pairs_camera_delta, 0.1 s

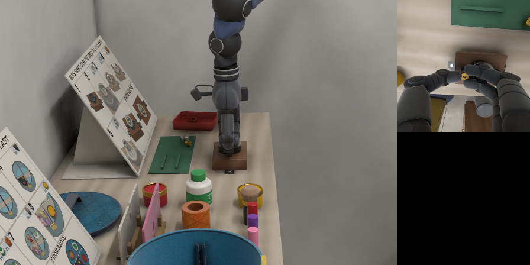R 74 37 1601, 5 93 36, 7 -36 93, 3, tips 0 -16 158, 15 10 159, -15 10 159. Base. Camera 1459, -5 -93 -36

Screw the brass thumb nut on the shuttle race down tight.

position x=-1 y=+0 z=+0 rotation rx=+1.0 ry=+22.5 rz=+8.5 grip=-3 thumb thumb_x=+0 thumb_y=+9 thumb_z=-5 index index_x=+0 index_y=-6 index_z=-3 middle middle_x=+0 middle_y=-7 middle_z=-4 | base forward=+0 left=+0 turn_left=+0.0
